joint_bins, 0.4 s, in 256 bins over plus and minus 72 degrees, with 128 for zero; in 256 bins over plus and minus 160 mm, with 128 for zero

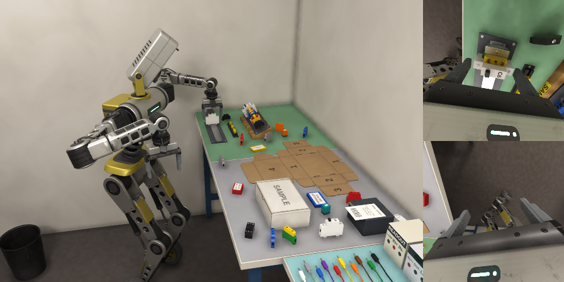R joints 108 79 -90 130 -76 101 -86, 312 -300 175, 0 0 -100, -67 -74 0, 110. L joints 89 124 -96 117 87 -84 -67, 181 533 59, -1 -1 -100, 86 50 -1, 93. Torso joints 397. Base. Camera 961 -1369 896, -35 83 -44, 93 37 -4

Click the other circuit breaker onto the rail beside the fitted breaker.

128 128 128 128 127 127 128 255 131 128 149 129 137 107 128 216 130 128 128 128
